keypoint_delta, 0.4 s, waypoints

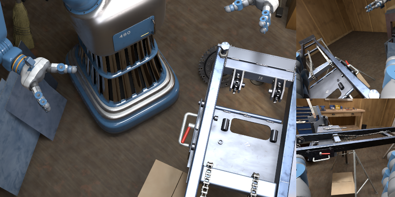R -285 1289 605, 85 14 -50, -51 4 -86, 115, tips 0 -72 116, 15 70 117, -15 70 117. L 310 1286 854, -70 8 -71, -66 32 68, 115, tips 0 72 116, 15 -71 117, -15 -71 117. Camera 2314, -1 92 40, 100 1 0

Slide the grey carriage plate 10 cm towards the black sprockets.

R557527505485507474502528522t500515500i500484500m500484500
